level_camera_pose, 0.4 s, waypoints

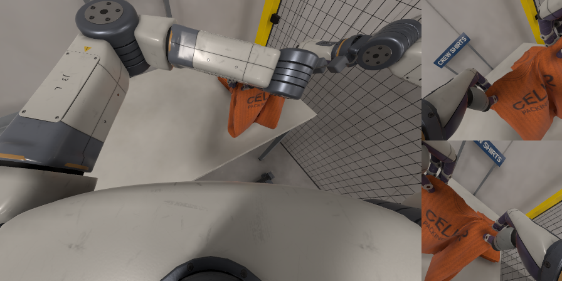R 273 328 435, -15 96 25, -50 -29 81, 2, tips 24 40 123, 16 59 126, 4 54 125, -12 49 122, -27 51 109. L 104 328 371, -9 96 28, 30 29 -91, 5, tips 16 -38 124, 16 -59 126, 4 -57 127, -13 -50 123, -28 -50 109. Base. Head 0 63. Camera 1461, 0 89 45, 100 0 0
R568582359485596525450471581002t500500500i500500500m500500500r500500500l500500500 L526582343491596528530529409005t500500500i500500500m500500500r500500500l500500500 B500500500 E500500

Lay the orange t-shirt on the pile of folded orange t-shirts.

R568582359485596525450471581000t496532483i504477490m501492496 L526582343491596528530529409000t504467484i504524490m501512494r500502499 B557392555 E500499
